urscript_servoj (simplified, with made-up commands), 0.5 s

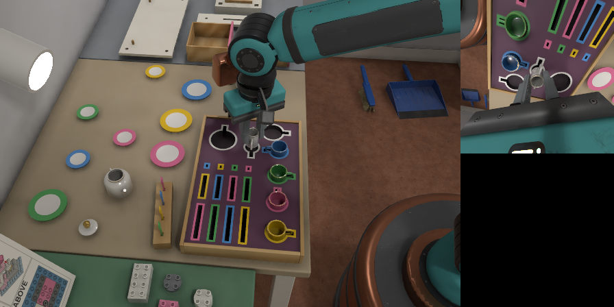R joints 11 -2 118 0 64 48, 592 -102 71, 0 0 -100, 85 53 0, 24. Camera 560 504 731, 8 -64 -77, -99 -12 0
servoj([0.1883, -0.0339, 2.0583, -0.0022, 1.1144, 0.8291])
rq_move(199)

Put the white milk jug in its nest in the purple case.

servoj([0.1878, -0.0266, 2.0688, -0.0022, 1.0965, 0.8296])
rq_move(217)
